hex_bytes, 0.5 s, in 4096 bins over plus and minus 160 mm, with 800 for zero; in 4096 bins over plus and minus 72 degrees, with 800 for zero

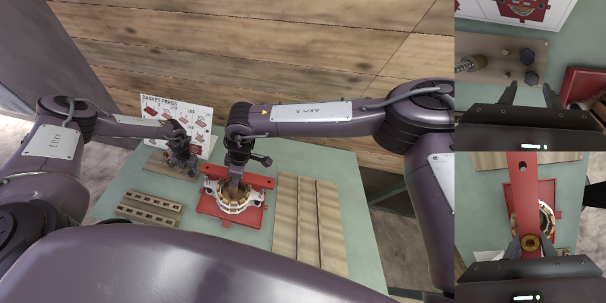R 37 551 280, 0 100 0, -26 0 -97, 40. L -195 729 405, 0 100 0, 97 0 -25, 54. Base. Camera 794, 0 82 58, 100 0 0

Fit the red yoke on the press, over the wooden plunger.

7B2861866800800800FFF800800800800800800836800800800
